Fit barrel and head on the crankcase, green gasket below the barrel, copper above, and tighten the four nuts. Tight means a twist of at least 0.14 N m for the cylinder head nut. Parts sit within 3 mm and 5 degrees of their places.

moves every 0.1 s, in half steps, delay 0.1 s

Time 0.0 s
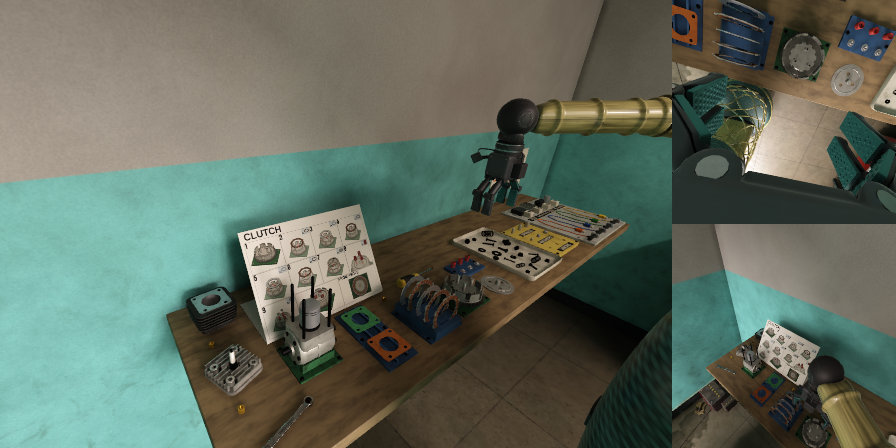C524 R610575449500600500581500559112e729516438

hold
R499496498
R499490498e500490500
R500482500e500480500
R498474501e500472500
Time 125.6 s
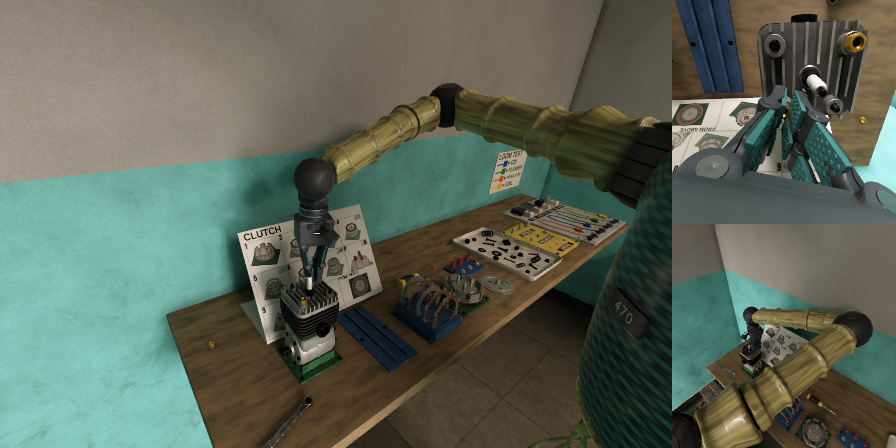C524 R492605411500600500404500472008e580514487

hold
hold
R499500498500534500500
R499500498500562500500
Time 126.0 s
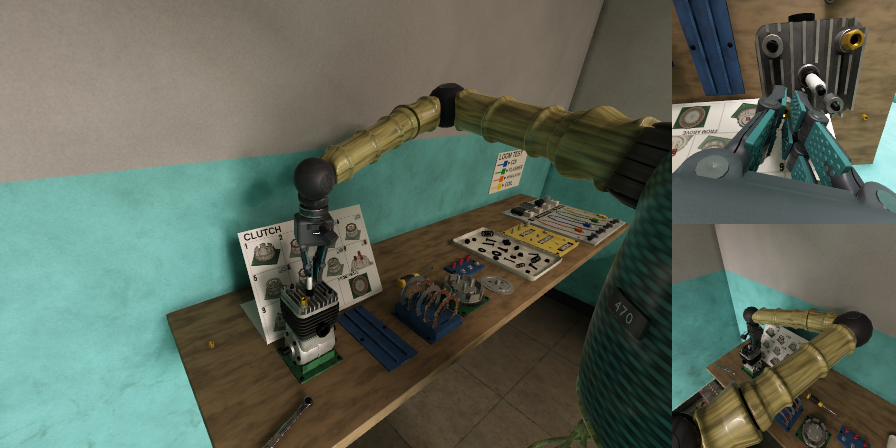C524 R492605411500600500402500482008e579513487

R499500498500556500500
R499500498500540500500e503506503
R499500498500522500500
hold
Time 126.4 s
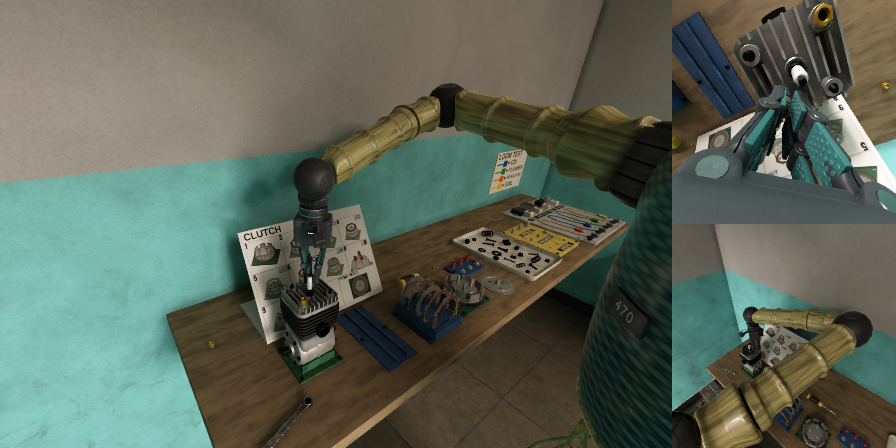C524 R492605411500600500401500511008e579514487

hold
R499500498500504500510
hold
hold
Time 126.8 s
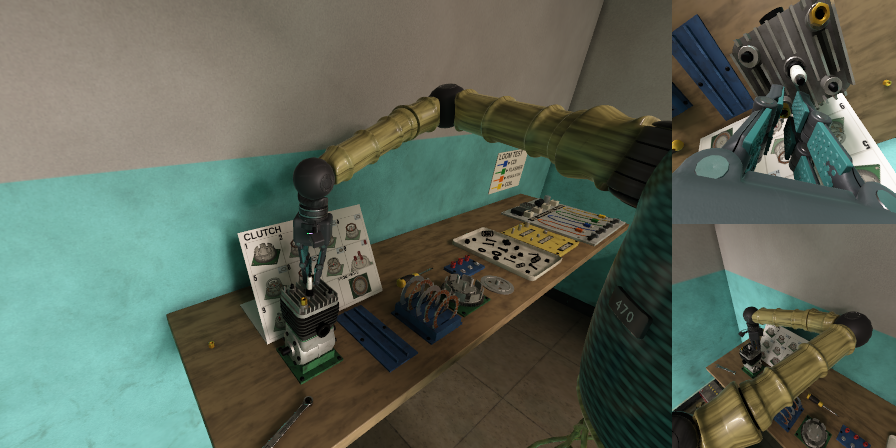C524 R492605411500600500401500513018e579514487

R499500498
R499496498
R499476498500490500500
R499450498500478500500
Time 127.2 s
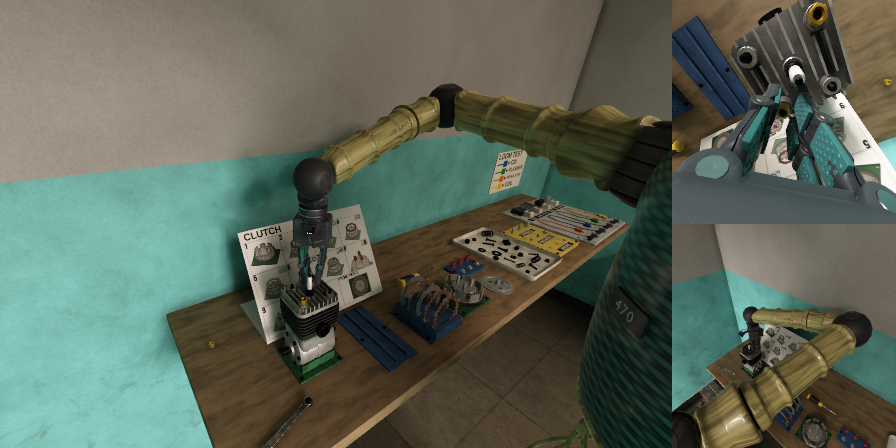C524 R492604411500600500401500510018e579513487

R498420499501462502500
R487412498500444500520
R448462494500430500500e466490483
R409526489502420499500e426512468
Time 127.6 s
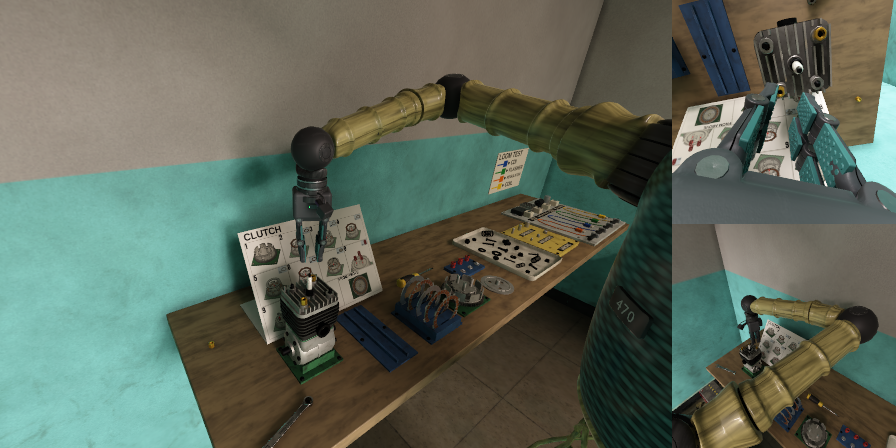C524 R489589411499600500403499477035e581508487

R394560488501414498500e408522456
R395560490502412499500e414528457
R403556489501412502500
R409552489501414502500
